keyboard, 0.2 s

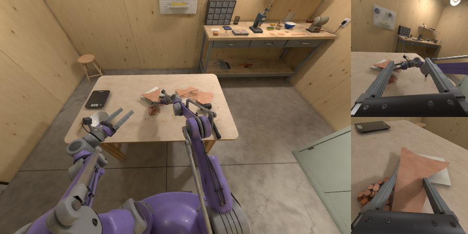R -159 755 734, -68 52 51, 60 1 80, 70. L -253 469 373, 49 7 87, 83 -34 -44, 80. Camera 813, 0 81 59, 100 0 0

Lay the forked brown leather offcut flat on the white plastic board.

R> a21 f11 w30 e5 x10
